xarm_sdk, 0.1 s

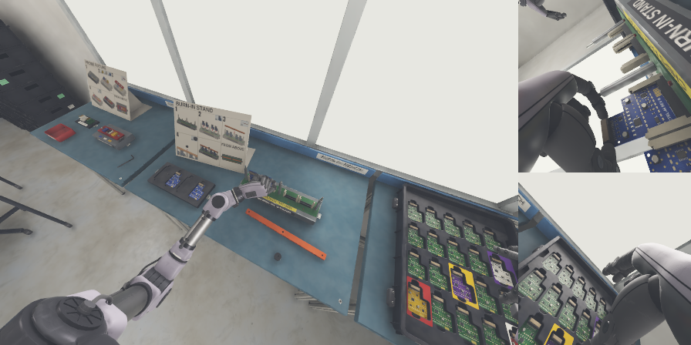R 593 -448 250, 30 -21 -93, 95 12 28, 96, tips 15 -12 123, 26 105 124, 5 106 125, -16 106 122, -40 102 103. L 606 238 138, 100 8 -2, -8 98 -18, 18, tips 15 -23 109, 23 -68 110, 5 -44 64, -12 -43 57, -28 -40 51. Base. Camera 222 39 744, 51 32 -80, 53 -85 0
right.set_servo_cartesian([593.4, -448.4, 250.2, 163.0, 13.5, 93.0])
right.set_gripper_position(850)
right.move_thumb(15.0, -12.0, 123.1)
right.move_index(25.9, 105.4, 124.4)
right.move_middle(5.0, 106.3, 125.3)
right.move_ring(-16.1, 106.2, 121.7)
right.move_little(-39.7, 102.0, 103.2)
left.set_servo_cartesian([605.6, 238.3, 137.9, -97.7, 79.4, -92.9])
left.set_gripper_position(163)
left.move_thumb(14.7, -22.9, 109.0)
left.move_index(22.8, -68.0, 110.2)
left.move_middle(5.0, -44.4, 63.8)
left.move_ring(-11.7, -42.6, 56.6)
left.move_little(-27.7, -40.2, 51.4)
base.move(0.0, 0.0, 0.0)

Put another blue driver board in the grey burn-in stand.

right.set_servo_cartesian([593.4, -448.2, 250.1, 163.0, 13.4, 93.0])
left.set_servo_cartesian([605.6, 238.2, 131.2, -98.1, 79.4, -93.4])
left.set_gripper_position(27)
left.move_thumb(17.5, -41.2, 102.0)
left.move_index(21.8, -51.5, 101.7)
left.move_middle(5.0, -44.4, 63.7)
left.move_ring(-11.6, -42.2, 56.9)
left.move_little(-27.5, -40.3, 51.4)
base.move(-0.1, 0.2, 0.0)
